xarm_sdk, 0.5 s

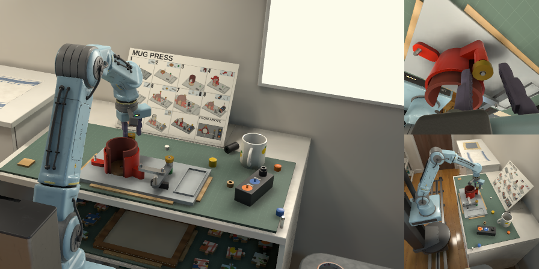R 558 20 977, 0 -1 -100, 74 -67 0, 35. Base. Camera -823 -572 1762, 86 22 -46, 27 -96 5
arm.set_servo_cartesian([558.5, 20.0, 977.3, 179.9, 0.4, 48.1])
arm.set_gripper_position(419)
base.move(0.0, 0.0, 0.0)

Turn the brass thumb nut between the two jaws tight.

arm.set_servo_cartesian([564.6, 22.1, 977.3, 179.8, 0.4, 19.2])
arm.set_gripper_position(258)
